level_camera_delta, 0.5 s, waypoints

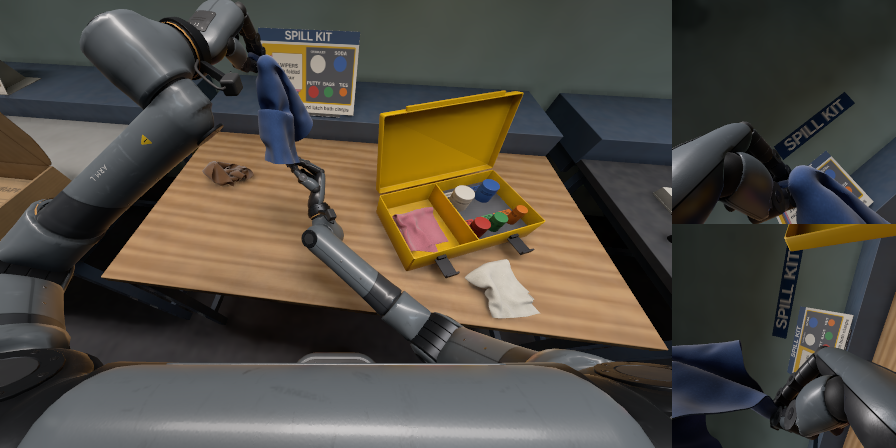R -117 406 487, -77 -51 37, 44 -2 90, 0, tips 17 39 125, 24 53 126, 6 51 126, -14 42 56. L -147 166 491, 20 71 68, -20 71 -68, 0, tips 17 -36 124, 24 -52 126, 6 -49 125, -14 -42 56. Base. Head 0 55. Camera 660, 0 82 57, 100 0 0

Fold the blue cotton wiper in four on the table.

R510486501508494477500t502523491i499489496m500489495r500500500 L489506500t502480493i499511496m500510494r500500500 B500500500 E500498
